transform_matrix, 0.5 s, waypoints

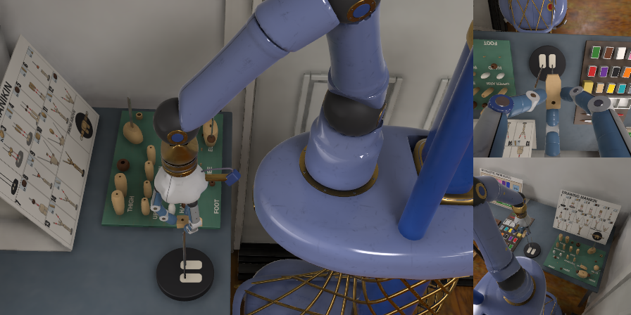R 366 137 231, -2 1 -100, 48 88 0, 21, tips 0 -16 146, 17 11 149, -17 10 147. Base. Camera 315 808 1160, -4 -66 -75, -100 1 5
matrix: -0.877 0.480 -0.023 0.366 0.480 0.878 0.007 0.137 0.023 -0.005 -1.000 0.231; gripper: 0.021; thumb: 0.000 -0.016 0.146; index: 0.017 0.011 0.149; middle: -0.017 0.010 0.147
base: 0.000 0.000 0.000

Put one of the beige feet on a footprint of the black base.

matrix: -0.879 0.475 0.036 0.364 0.476 0.873 0.102 0.138 0.017 0.107 -0.994 0.153; gripper: 0.006; thumb: 0.000 -0.012 0.144; index: 0.012 0.006 0.146; middle: -0.013 0.008 0.146
